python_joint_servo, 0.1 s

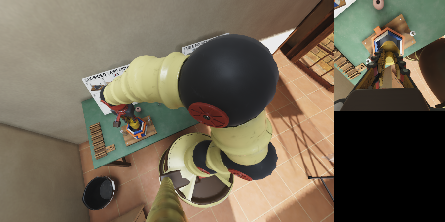R joints -46 -6 32 110 -1 44 68, 330 309 222, 1 -1 -100, -35 -93 1, 21. Torso joints 255. Camera 33 181 903, 40 -11 -91, -26 -97 0
arm.servo_j([-0.807, -0.107, 0.559, 1.928, -0.020, 0.763, 1.183])
arm.gripper.move(0.021)
torso.move(0.255)

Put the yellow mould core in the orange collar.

arm.servo_j([-0.806, -0.064, 0.612, 1.932, -0.009, 0.652, 1.176])
arm.gripper.move(0.010)
